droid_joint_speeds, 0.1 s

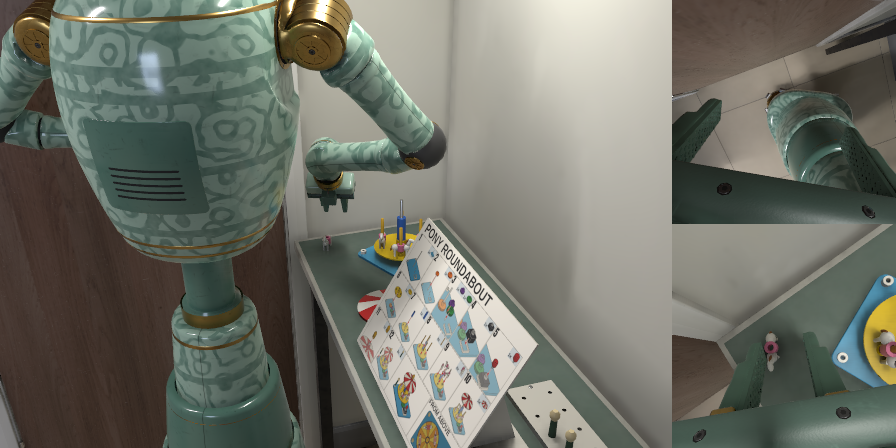R joints 26 37 -71 99 24 -71 -91, 412 -173 128, 54 2 -84, 5 -100 0, 36. L joints 18 52 -72 130 48 -95 -83, 236 199 177, 21 -3 -98, -12 -99 0, 110. Torso joints 555. Base. Camera -1083 -504 866, 87 19 -46, 20 -98 -4

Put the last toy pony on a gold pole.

[-0.01, -0.09, 0.00, -0.11, 0.00, 0.00, 0.03, 0.67, 0.00, 0.00, 0.00, 0.00, 0.00, 0.00, 0.00, 0.00, 0.000, 0.000, 0.000, 0.00]
